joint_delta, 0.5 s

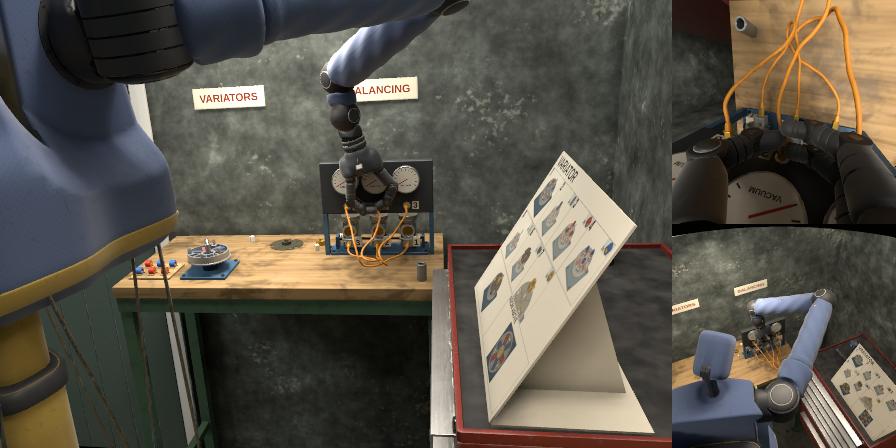R joints 99 32 -119 100 -70 -11 45, 818 -233 139, 20 -18 -96, -35 90 -25, 0, tips 0 -11 160, 15 5 161, -15 11 162. Torso joints 865. Base. Camera -548 -873 579, 83 47 -30, 47 -88 -7

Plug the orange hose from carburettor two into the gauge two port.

R499499502498496501516525t500487499i500519498m500513498
